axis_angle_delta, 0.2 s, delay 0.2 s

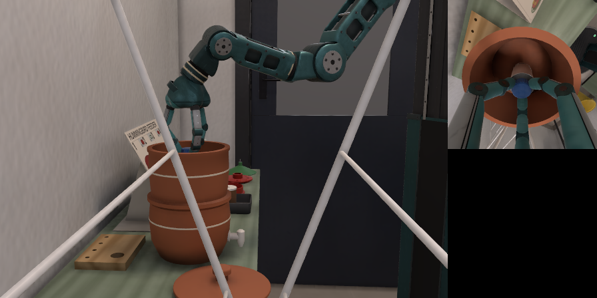R 619 2 249, 0 0 -100, -92 38 0, 28, tips 0 -23 152, 18 11 152, -20 11 153. Base. Camera 857 1001 418, -30 -94 -17, -95 31 -1

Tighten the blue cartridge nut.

position: 0.1 0.1 0.0; rotation: 0.00 0.00 -1.00 52.6; gripper: 1.2; thumb: 0.0 1.2 -0.5; index: -1.3 -0.7 -0.7; middle: 1.7 -1.0 -0.8
base: 0.0 0.0 0.0
